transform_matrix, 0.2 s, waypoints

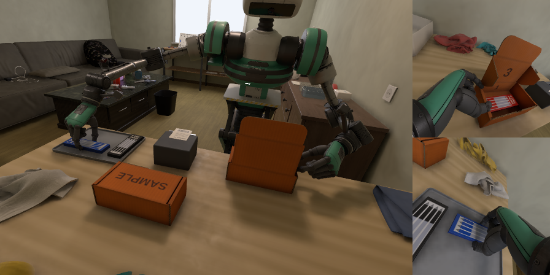R 576 -525 19, -1 0 -100, 99 -12 -1, 27, tips 15 18 124, 15 75 125, 6 44 69, -10 41 62, -21 40 56. L 522 176 73, 4 -85 -53, -100 -3 -3, 22, tips 20 -21 124, 19 -73 125, 6 -44 72, -10 -41 64, -21 -39 58. Base. Camera 1093 17 412, -86 -19 -46, -26 96 8
right matrix: 0.123 0.992 -0.011 0.576 0.992 -0.123 0.002 -0.525 0.001 -0.011 -1.000 0.019; gripper: 0.027; thumb: 0.015 0.018 0.124; index: 0.015 0.075 0.125; middle: 0.006 0.044 0.069; ring: -0.010 0.041 0.062; little: -0.021 0.040 0.056
left matrix: -0.004 -0.999 0.041 0.522 -0.532 -0.033 -0.846 0.176 0.847 -0.025 -0.531 0.073; gripper: 0.022; thumb: 0.020 -0.021 0.124; index: 0.019 -0.073 0.125; middle: 0.006 -0.044 0.072; ring: -0.010 -0.041 0.064; little: -0.021 -0.039 0.058
base: 0.000 0.000 0.000

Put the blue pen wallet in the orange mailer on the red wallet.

right matrix: 0.123 0.992 -0.013 0.577 0.992 -0.123 0.002 -0.524 0.000 -0.014 -1.000 0.025; gripper: 0.012; thumb: 0.016 0.038 0.120; index: 0.017 0.055 0.121; middle: 0.006 0.044 0.067; ring: -0.010 0.041 0.060; little: -0.021 0.040 0.055
left matrix: 0.017 -1.000 0.018 0.520 -0.545 -0.024 -0.838 0.174 0.839 0.004 -0.545 0.059; gripper: 0.025; thumb: 0.015 -0.020 0.124; index: 0.015 -0.074 0.125; middle: 0.006 -0.044 0.073
